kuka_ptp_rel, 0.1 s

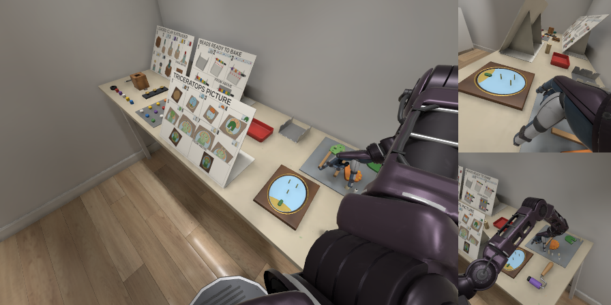R joints 132 61 129 74 -131 -74 -111, 259 -508 70, -16 45 -88, 96 28 -4, 60, tips 13 -10 103, 12 87 105, 5 37 62, -8 33 55, -18 33 50. Torso joints 612. Base. Camera 120 -40 552, 60 -30 -74, -45 -89 0

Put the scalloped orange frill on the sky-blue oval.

PTP_REL {A1 2.47, A2 1.17, A3 -1.94, A4 0.18, A5 1.28, A6 1.15, A7 1.45}
GRIP(60.0)
